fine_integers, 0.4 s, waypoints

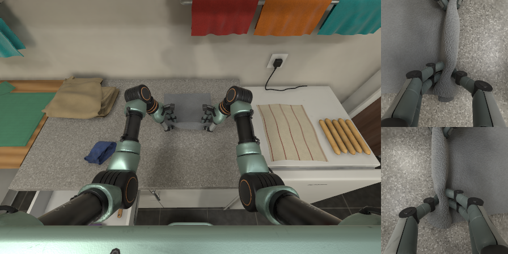R 577 -69 175, 12 44 -89, 99 -2 12, 9, tips 0 -16 146, 12 8 148, -12 13 147. L 582 83 175, 11 -44 -89, -99 1 -13, 9, tips 0 18 145, 12 -8 148, -12 -9 147. Base. Head 0 56. Camera 125 0 829, 55 0 -83, 0 -100 0
57652,-6894,17487,-19995,-20263,-5951,927,0,-1583,14609,1152,827,14778,-1152,1282,14704,58200,8343,17469,19681,-20548,5976,947,0,1810,14530,1151,-756,14781,-1152,-939,14693,0,0,0,-3,9798

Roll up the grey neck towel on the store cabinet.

57455,-6969,20167,-19836,-20416,-6475,8,0,-271,14116,1152,-373,14270,-1152,345,14344,57876,8449,20233,19618,-20620,6508,0,0,700,14115,1151,358,14255,-1152,-16,14329,-9,-1,0,-3,9795
